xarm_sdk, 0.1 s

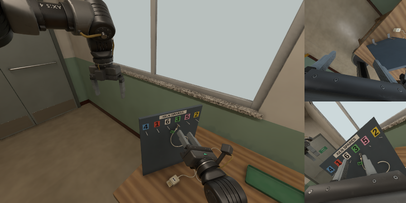R 503 -24 354, 88 48 2, 43 -78 -45, 42. L 554 308 469, 0 0 -100, 0 -100 0, 110. Base. Camera 137 22 718, 83 20 -52, 23 -97 0
right.set_servo_cartesian([502.7, -24.4, 354.2, -88.0, -63.0, -63.4])
right.set_gripper_position(325)
left.set_servo_cartesian([554.1, 307.7, 469.4, 180.0, 0.0, 0.0])
left.set_gripper_position(850)
base.move(0.0, 0.0, 0.0)

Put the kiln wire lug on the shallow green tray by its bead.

right.set_servo_cartesian([503.2, -25.6, 354.1, -87.8, -62.9, -63.5])
left.set_servo_cartesian([554.5, 306.3, 469.6, 180.0, 0.0, 0.0])
